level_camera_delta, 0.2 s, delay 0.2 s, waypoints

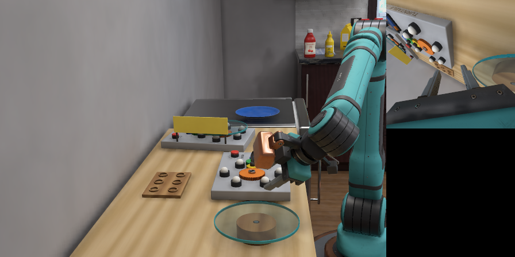R 163 439 1055, -54 64 55, -3 63 -77, 48. Camera 1392, -2 28 96, 100 6 0

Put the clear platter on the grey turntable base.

R543495421550441513499
